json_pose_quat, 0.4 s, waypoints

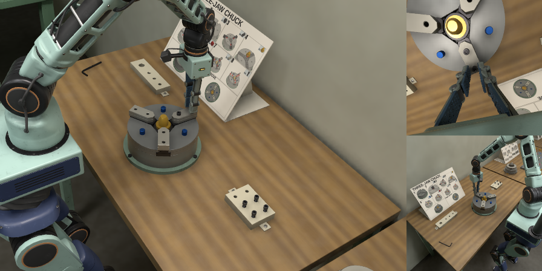R 484 -1 134, 0 0 -100, 18 98 0, 20. Base. Camera -210 -955 1049, 47 59 -66, 82 -56 8
{"arm": {"position": [0.484, -0.001, 0.134], "rotation": [0.001, -0.090, -0.996, 0.002], "gripper": 0.020}, "base": [0.000, 0.000, 0.000]}

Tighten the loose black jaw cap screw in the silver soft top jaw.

{"arm": {"position": [0.484, 0.000, 0.134], "rotation": [0.002, -0.070, -0.998, 0.001], "gripper": 0.000}}
